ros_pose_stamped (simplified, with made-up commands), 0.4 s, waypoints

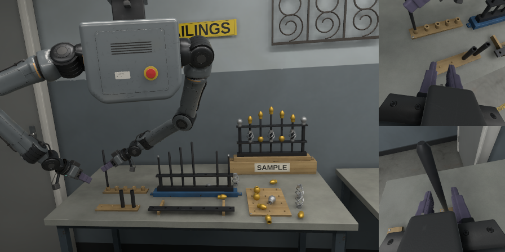R 427 241 907, 21 84 -50, 97 -24 0, 36. L 209 291 938, 51 -50 -70, -70 -72 0, 22. Base. Camera -1088 -66 1468, 97 -11 -24, -12 -99 -6
right_pose: {position: {x: 0.4271, y: 0.2412, z: 0.9072}, orientation: {x: -0.682, y: -0.534, z: -0.394, w: 0.307}}
right_gripper: {position: 0.0361}
left_pose: {position: {x: 0.2091, y: 0.2907, z: 0.9378}, orientation: {x: 0.854, y: -0.346, z: 0.361, w: 0.147}}
left_gripper: {position: 0.0219}
base: {forward: 0.0000, left: 0.0000, turn_left: 0.000}

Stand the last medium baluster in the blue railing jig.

right_pose: {position: {x: 0.4271, y: 0.2412, z: 0.9072}, orientation: {x: -0.683, y: -0.534, z: -0.394, w: 0.306}}
right_gripper: {position: 0.0001}
left_pose: {position: {x: 0.2092, y: 0.2909, z: 0.9379}, orientation: {x: 0.854, y: -0.346, z: 0.361, w: 0.147}}
base: {forward: -0.0001, left: 0.0001, turn_left: 0.000}
